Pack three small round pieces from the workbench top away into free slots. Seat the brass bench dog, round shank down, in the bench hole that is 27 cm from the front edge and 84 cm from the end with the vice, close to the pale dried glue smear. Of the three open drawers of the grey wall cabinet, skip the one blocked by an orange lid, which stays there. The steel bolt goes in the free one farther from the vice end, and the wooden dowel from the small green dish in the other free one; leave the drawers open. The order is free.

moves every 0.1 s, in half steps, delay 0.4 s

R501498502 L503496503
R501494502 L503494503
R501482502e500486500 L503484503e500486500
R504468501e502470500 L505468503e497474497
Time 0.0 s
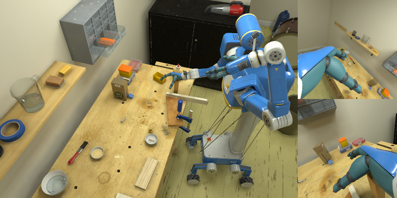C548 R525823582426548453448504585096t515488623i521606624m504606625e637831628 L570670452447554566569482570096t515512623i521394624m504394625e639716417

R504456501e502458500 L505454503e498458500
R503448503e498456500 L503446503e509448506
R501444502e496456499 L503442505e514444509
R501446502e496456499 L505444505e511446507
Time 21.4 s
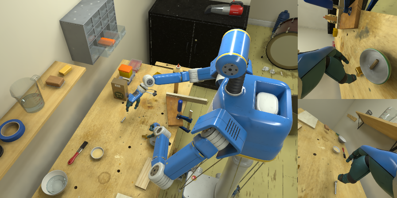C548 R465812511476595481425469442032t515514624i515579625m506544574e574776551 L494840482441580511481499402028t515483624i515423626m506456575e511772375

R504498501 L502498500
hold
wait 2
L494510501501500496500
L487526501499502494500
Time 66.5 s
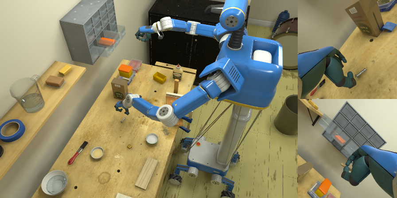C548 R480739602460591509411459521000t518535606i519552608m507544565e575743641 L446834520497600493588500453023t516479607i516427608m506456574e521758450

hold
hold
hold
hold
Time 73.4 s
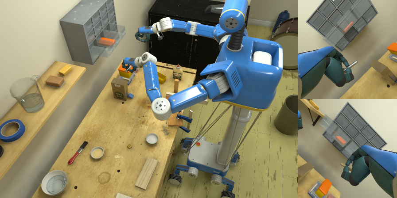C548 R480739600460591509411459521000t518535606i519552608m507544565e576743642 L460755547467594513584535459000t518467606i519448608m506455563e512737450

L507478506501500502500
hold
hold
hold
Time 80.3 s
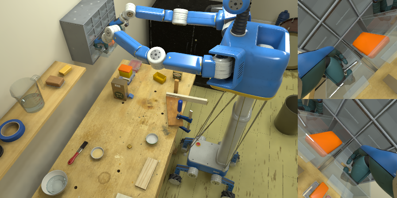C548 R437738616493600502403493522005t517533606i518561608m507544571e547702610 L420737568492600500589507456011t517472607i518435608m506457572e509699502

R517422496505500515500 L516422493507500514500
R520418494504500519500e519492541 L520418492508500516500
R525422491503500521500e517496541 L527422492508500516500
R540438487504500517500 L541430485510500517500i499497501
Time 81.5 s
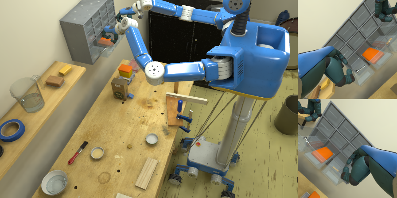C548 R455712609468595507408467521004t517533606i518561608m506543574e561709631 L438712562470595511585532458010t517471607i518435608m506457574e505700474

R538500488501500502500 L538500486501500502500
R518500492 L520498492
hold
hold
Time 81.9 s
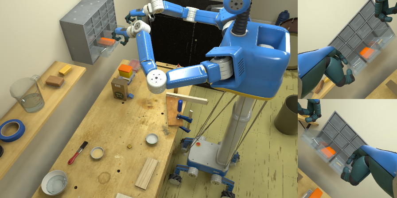C548 R469712604463592508410462521004t517533606i518561608m506543574e569715638 L452711557465592514583538459010t517471607i518435608m506457574e507703463

L502498500
hold
R504496499
hold
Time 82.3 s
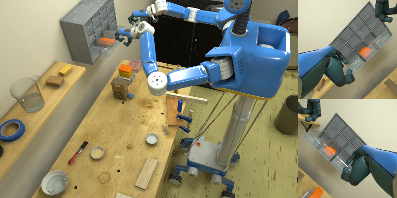C548 R472712603462592509410461521004t517533606i518561608m506543574e571716640 L455711555464592514583539460010t517471607i518435608m506457574e508703460

R502494499 L502496500
hold
hold
hold
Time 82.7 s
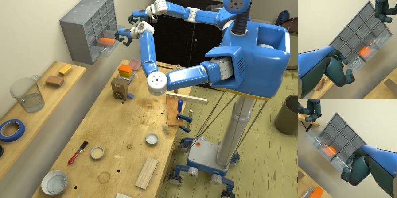C548 R472712603463592509410461520004t517533606i518561608m506543574e571716639 L455712556464592514583539460010t517471607i518435608m506457574e508703460

hold
hold
hold
hold
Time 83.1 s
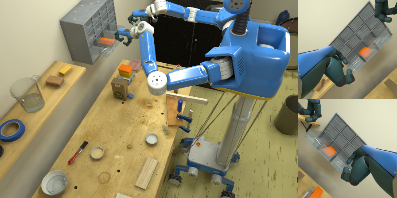C548 R472712603462592509410461520004t517533606i518561608m506543574e571716639 L455711556464592514583539459010t517471607i518435608m506457574e508703460

hold
hold
hold
hold
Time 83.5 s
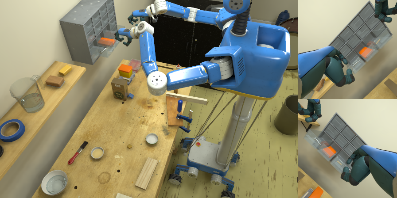C548 R472712603462592509410461520004t517533606i518561608m506543574e571716639 L455712556464592514583539459010t517471607i518435608m506457574e508703460

hold
hold
hold
hold
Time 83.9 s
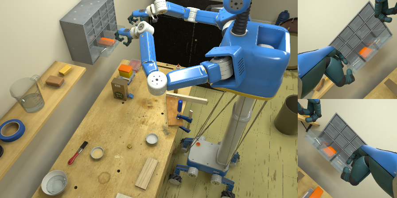C548 R472712603462592509410461520004t517533606i518561608m506543574e571716639 L455712556464592514583539459010t517471607i518435608m506457574e508703460

done
